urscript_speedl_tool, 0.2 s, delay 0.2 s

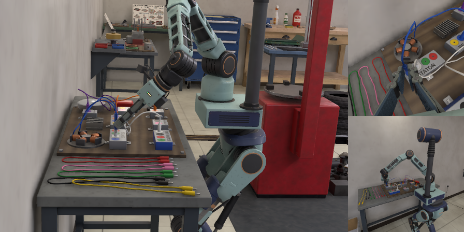R -147 445 1585, -66 73 17, 24 0 97, 11. Base. Camera 548, 1 25 97, 100 -5 0

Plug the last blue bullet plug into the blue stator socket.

speedl(in_tool([0.000, 0.000, 0.000, 0.00, 0.00, 0.00]), a=5)
rq_move(254)
set_base([0.000, 0.000, 0.00])
